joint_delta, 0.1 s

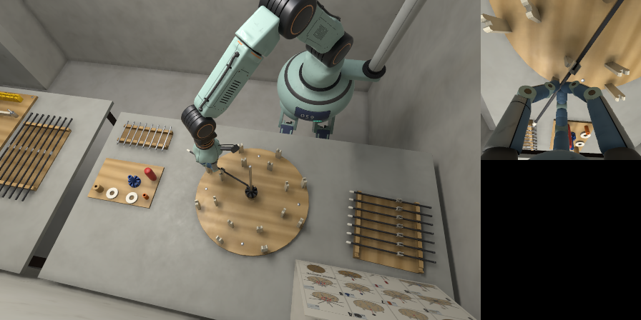R joints 39 32 92 9 48 -22, 398 -339 95, 0 0 -100, 92 -38 0, 1, tips 0 -10 147, 5 5 146, -6 5 145. Torso joints 203. Base. Camera 795 -116 929, -46 -14 -88, -19 98 -5

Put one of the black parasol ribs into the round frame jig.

R498502500500498502507t500518490i482488486m518488487 B500500500
